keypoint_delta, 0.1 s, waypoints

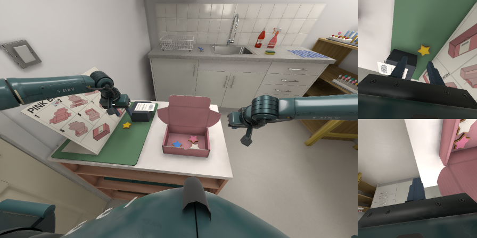R 248 388 363, 5 87 50, -100 1 10, 0. L -283 403 466, 0 97 26, -100 1 -4, 52. Base. Head 6 43. Camera 534, 0 69 73, 100 0 0

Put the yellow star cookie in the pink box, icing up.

R500501499500498502500498502 L485516509497500497497501501 B500501500 E497498
